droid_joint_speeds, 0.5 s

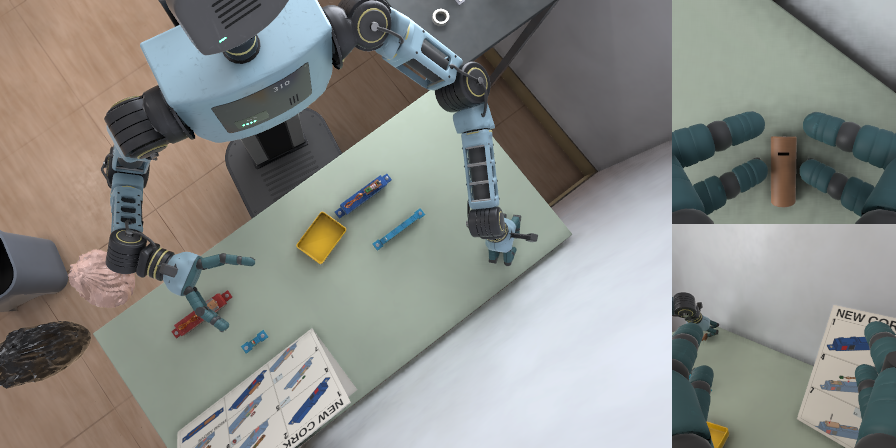R joints -17 23 33 144 -92 60 -124, 424 -221 331, 74 67 -8, 67 -74 4, 112, tips 19 -66 131, 19 66 131, -19 66 131, -19 -66 131. L joints 46 43 -57 69 -152 70 -13, 607 422 10, 36 42 -83, 75 -66 0, 22, tips 19 19 109, 19 -19 109, -19 -19 109, -19 19 109. Torso joints 690. Base. Camera 503 -39 1221, -12 6 -99, 45 89 0

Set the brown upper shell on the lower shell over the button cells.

[0.00, 0.00, 0.00, 0.00, 0.00, 0.00, 0.00, 0.00, 0.000, 0.000, 0.000, 0.000, 0.000, 0.000, 0.000, 0.000, 0.000, 0.000, 0.000, 0.000, 0.00, 0.00, 0.00, 0.00, 0.00, 0.00, 0.00, 0.95, 0.000, -0.017, 0.000, 0.000, 0.017, 0.000, 0.000, 0.018, 0.000, 0.000, -0.018, 0.000, 0.000, 0.000, 0.000, 0.000]
